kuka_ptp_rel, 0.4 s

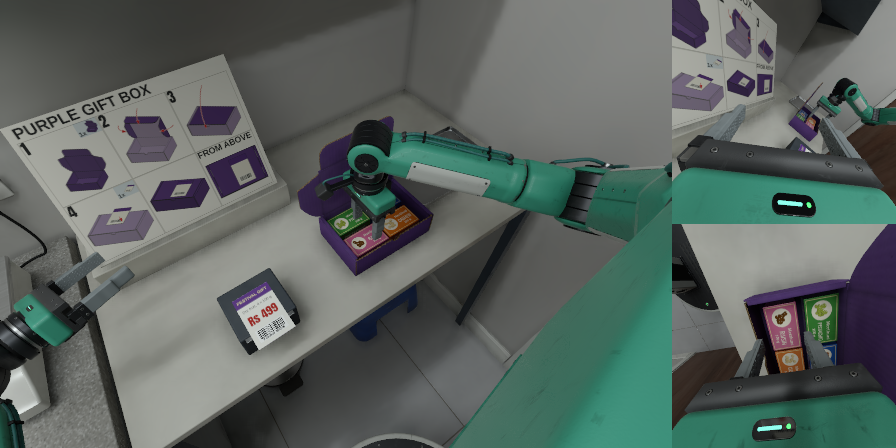R joints 19 44 -31 109 48 -99 134, 493 -321 998, -1 0 -100, 99 -16 -1, 58. L joints 24 20 -16 81 -74 65 -56, 657 113 1124, 25 -97 -7, -89 -26 38, 110. Torso joints 876. Base. Camera 170 35 1616, 47 -39 -79, -68 -73 -4

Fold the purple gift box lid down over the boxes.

R: PTP_REL {A1 -0.67, A2 0.65, A3 0.51, A4 0.38, A5 0.38, A6 0.56, A7 -0.22}
L: PTP_REL {A1 -0.27, A2 0.00, A3 -0.29, A4 1.06, A5 -0.53, A6 -0.57, A7 0.62}
SET_base({forward -13.0, left -23.4, turn_left -1.43})
